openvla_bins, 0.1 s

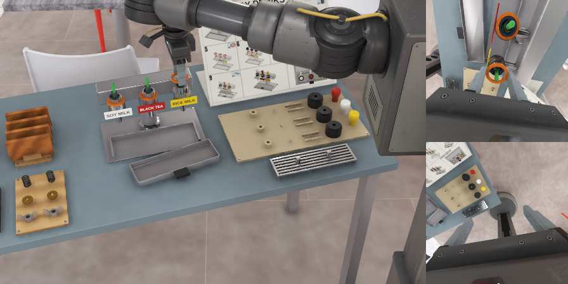R 494 -373 1411, 3 74 67, 100 -2 -2, 110. L -89 -179 1570, 3 74 67, -26 -64 72, 46. Base. Camera 1131, -3 -74 -67

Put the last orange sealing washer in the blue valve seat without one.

128 128 128 128 128 128 255 128 130 130 128 128 128 93 128 128 128
